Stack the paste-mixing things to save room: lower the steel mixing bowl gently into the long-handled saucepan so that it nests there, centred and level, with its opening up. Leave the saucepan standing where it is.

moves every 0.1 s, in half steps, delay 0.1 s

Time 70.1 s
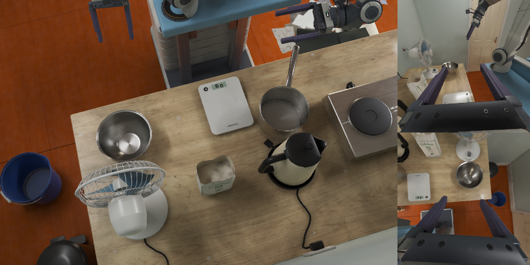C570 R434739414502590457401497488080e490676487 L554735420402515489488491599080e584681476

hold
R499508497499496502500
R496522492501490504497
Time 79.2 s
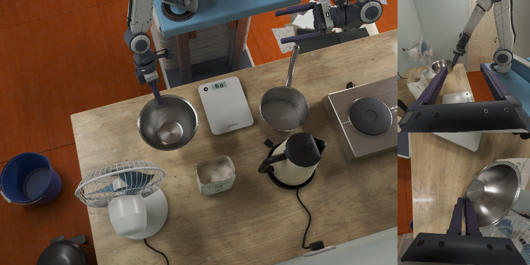C570 R467789387519592465544460420006e471677457 L554735420402515489488491599080e584681476

R629452517498452499500
R629464515498452499500
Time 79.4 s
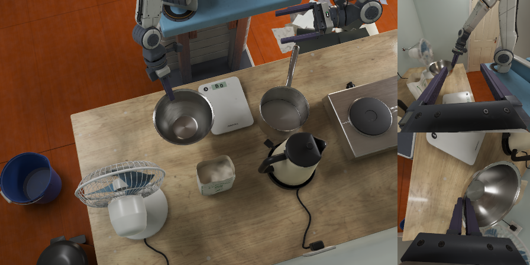C570 R478785389523592467555460427006e474676461 L554735420402515489488491599080e584681476

R630472514501452498500
R628480513501452498500
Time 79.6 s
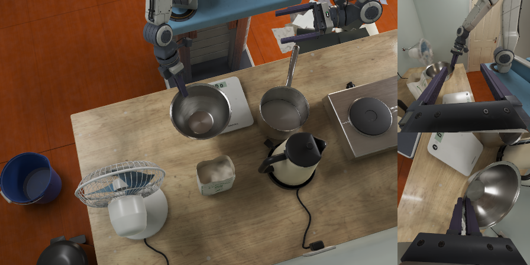C570 R489782390527592471565460435006e476676463 L554735420402515489488491599080e584681476

R630486514499452497500
R631492512499450497500
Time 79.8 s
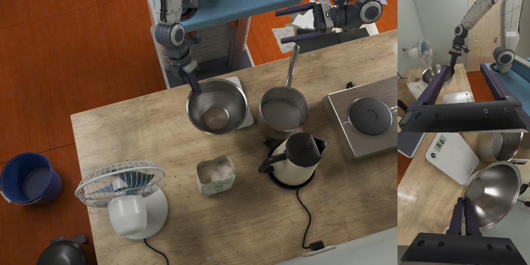C570 R500781391531592476574461445006e478676463 L554735420402515489488491599080e584681476

R633496510499450497500
R636502509499452497500
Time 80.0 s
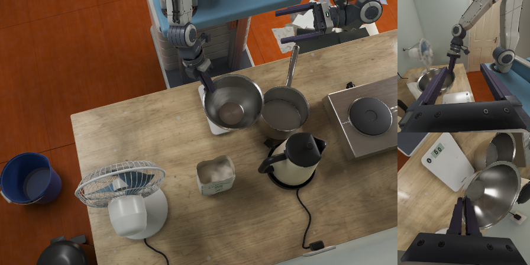C570 R511781392534592481581461457006e480676461 L554735420402515489488491599080e584681476

R639508510499452497500
R638514508501454498500
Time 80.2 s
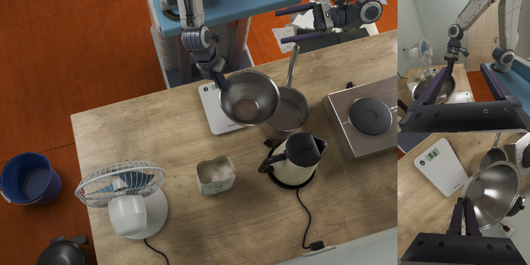C570 R523781393536592486587461469006e483677457 L554735420402515489488491599080e584681476

R635520505501458498500
R619524502501464498500
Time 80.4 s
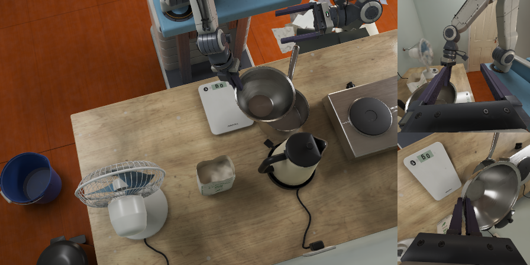C570 R534783394538592491590461481006e488679453 L554735420402515489487491599080e584681476

R602524501499472497500
R578524497499482496500
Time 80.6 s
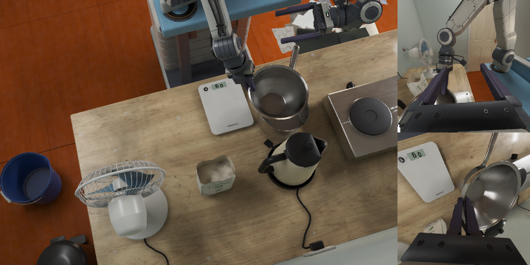C570 R544785394538592495592462489006e493681448 L554735420402515489487491599080e584681476

R558520495499490496500
R535514496
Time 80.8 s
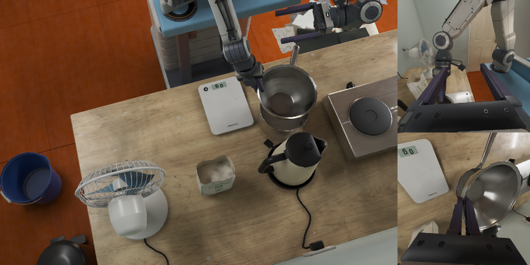C570 R549787394539592497592461493006e496683446 L554735420402515489488491599080e584681476

hold
hold
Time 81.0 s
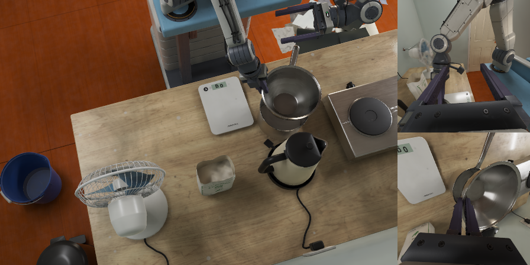C570 R551788394539592497592461493006e497683445 L554735420402515489488491599080e584681476

hold
hold
R497516495
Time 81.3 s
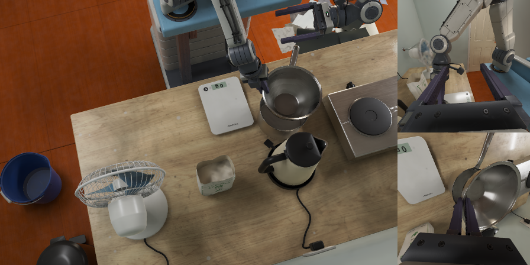C570 R551788394539592497592460493006e497683445 L554735420402515489488491599080e584681476

R495536490
R495556490502500501500
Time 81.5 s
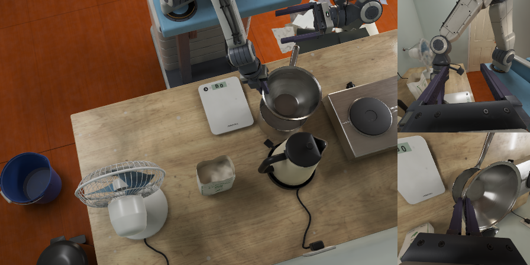C570 R551791393540592497592460493006e498684443 L554735420402515489488491599080e584681476

R495562494
R499558497
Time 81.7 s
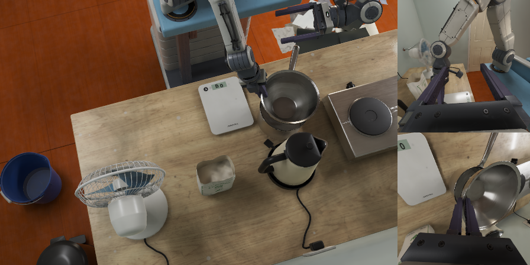C570 R551796392539592497592461493006e499687440 L554735420402515489488491599080e584681476

R498550499
R500538500
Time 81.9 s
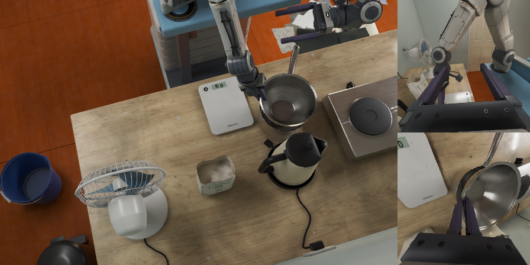C570 R551801392539592498592461493006e501689437 L554735420402515489488491599080e584681476

R500530500
R500522500
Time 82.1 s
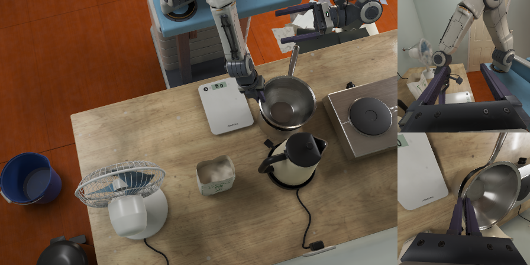C570 R551804392539592497592461493006e502690435 L554735420402515489488491599080e584681476

R500516500
R500512500
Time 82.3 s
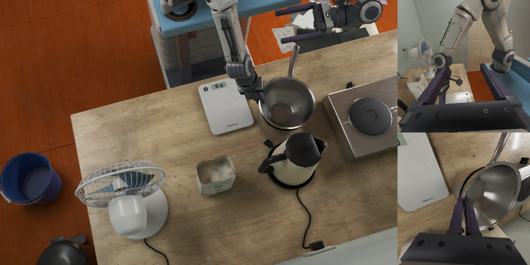C570 R551806392539592497592461493006e502691434 L554735420402515489488491599080e584681476

R500510500
hold
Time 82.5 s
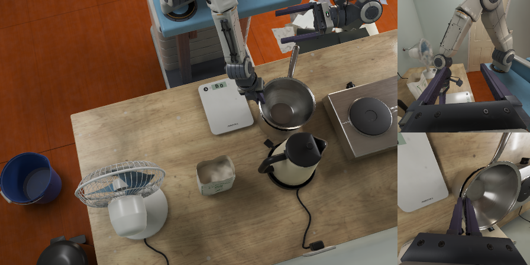C570 R551807392540592497592460493006e503691434 L554735420402515489488491599080e584681476

R497504501
hold
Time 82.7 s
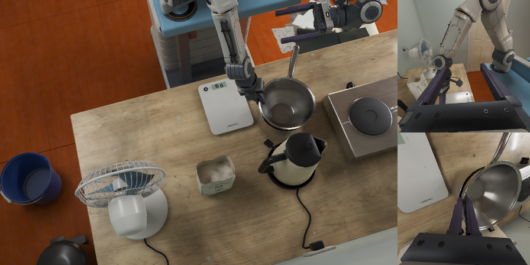C570 R551807392540592497591460493006e503691434 L554735420402515489488491599080e585681476

hold
R500498500501500498500
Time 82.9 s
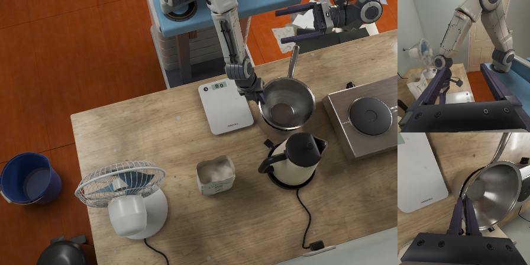C570 R551807392540592497591460493006e503691434 L554735420402515489488491599080e585681476

hold
hold
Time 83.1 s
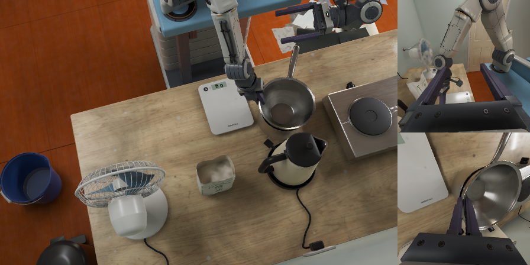C570 R551807392540591497591460493006e502691434 L554735420402515489488491599080e584681476

R500498500500500500500
R500500500499500502518
